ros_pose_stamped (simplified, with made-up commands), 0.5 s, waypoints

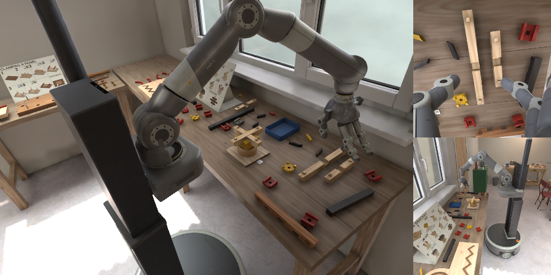R 631 -296 146, 1 -3 -100, -30 -95 3, 73, tips 0 -52 176, 30 119 162, 0 44 178, -30 119 162. Base. Camera -184 -590 754, 47 66 -58, 76 -64 -11
pose: {position: {x: 0.6306, y: -0.2964, z: 0.1461}, orientation: {x: 0.988, y: -0.152, z: 0.005, w: 0.014}}
gripper: {position: 0.0728}
thumb: {thumb_x: 0.0000, thumb_y: -0.0521, thumb_z: 0.1758}
index: {index_x: 0.0303, index_y: 0.1194, index_z: 0.1616}
middle: {middle_x: 0.0000, middle_y: 0.0440, middle_z: 0.1780}
ring: {ring_x: -0.0303, ring_y: 0.1193, ring_z: 0.1617}
base: {forward: 0.0000, left: 0.0000, turn_left: 0.000}

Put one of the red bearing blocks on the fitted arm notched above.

pose: {position: {x: 0.6777, y: -0.4471, z: 0.0730}, orientation: {x: 0.980, y: -0.194, z: 0.042, w: 0.014}}
gripper: {position: 0.0660}
thumb: {thumb_x: 0.0000, thumb_y: -0.0457, thumb_z: 0.1761}
index: {index_x: 0.0303, index_y: 0.1244, index_z: 0.1566}
middle: {middle_x: 0.0000, middle_y: 0.0430, middle_z: 0.1779}
ring: {ring_x: -0.0303, ring_y: 0.1239, ring_z: 0.1575}
base: {forward: 0.0001, left: 0.0000, turn_left: 0.000}
